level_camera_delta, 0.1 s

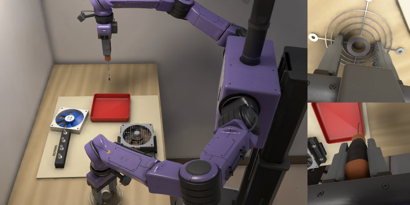R -171 683 1146, 1 100 -1, -4 1 100, 30. L -139 931 649, 0 100 -1, 67 0 74, 52. Camera 948, 1 64 77, 100 -2 0

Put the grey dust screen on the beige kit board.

R500500500500500500490 L501485501
